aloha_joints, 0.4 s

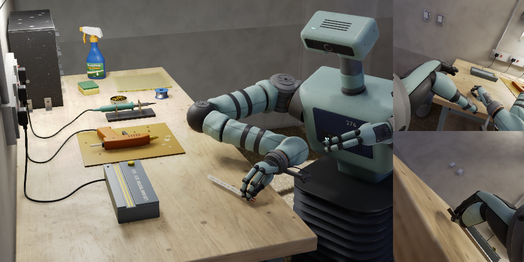R joints 101 39 -82 125 48 -131 141, 566 2 902, 74 -2 -68, 67 11 73, 0, tips 12 34 103, 16 44 105, 2 43 105. L joints -15 104 59 135 106 -30 96, 455 166 1064, 10 -88 -46, -99 -7 -9, 81, tips 13 10 103, 18 -89 104, 3 -89 105. Torso joints 104. Camera 1464 754 1551, -64 -67 -38, -72 70 -1
[-0.266, 1.808, 1.026, 2.352, 1.841, -0.529, 1.668, 1.00, 0.013, 0.010, 0.103, 0.018, -0.089, 0.104, 0.003, -0.089, 0.105, 1.764, 0.679, -1.435, 2.176, 0.836, -2.288, 2.466, 0.00, 0.012, 0.034, 0.103, 0.016, 0.044, 0.105, 0.002, 0.043, 0.105, 0.104]

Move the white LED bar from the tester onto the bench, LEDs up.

[-0.266, 1.808, 1.026, 2.352, 1.841, -0.529, 1.667, 1.00, 0.013, 0.010, 0.103, 0.018, -0.089, 0.104, 0.003, -0.089, 0.105, 1.752, 0.673, -1.439, 2.175, 0.826, -2.294, 2.471, 0.00, 0.012, 0.055, 0.094, 0.017, 0.027, 0.097, 0.004, 0.035, 0.101, 0.104]
